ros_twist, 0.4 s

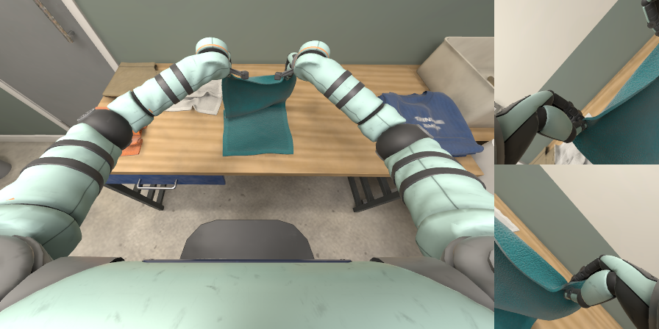R 683 -151 991, 32 0 -95, 95 0 32, 1, tips 15 31 105, 18 45 105, 6 45 104. L 663 69 1008, 32 0 -95, -95 0 -32, 0, tips 17 -38 102, 19 -46 105, 7 -43 104. Base. Head 0 57. Camera 110 0 1383, 46 0 -89, 0 -100 0

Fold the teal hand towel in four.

right_twist: {linear: {x: -0.119, y: -0.001, z: -0.039}, angular: {x: -0.02, y: -0.08, z: 0.00}}
right_gripper: {position: 0.000}
right_thumb: {thumb_x: 0.000, thumb_y: 0.000, thumb_z: 0.000}
right_index: {index_x: 0.000, index_y: 0.000, index_z: 0.000}
right_middle: {middle_x: 0.000, middle_y: 0.000, middle_z: 0.000}
left_twist: {linear: {x: -0.127, y: 0.002, z: -0.048}, angular: {x: 0.00, y: -0.07, z: 0.00}}
left_gripper: {position: 0.000}
left_thumb: {thumb_x: 0.000, thumb_y: 0.000, thumb_z: 0.000}
left_index: {index_x: 0.000, index_y: 0.000, index_z: 0.000}
left_middle: {middle_x: 0.000, middle_y: 0.000, middle_z: 0.000}
cmd_vel: {linear: {x: 0.000, y: 0.000}, angular: {z: 0.000}}
head: {pan: 0.00, tilt: 0.00}
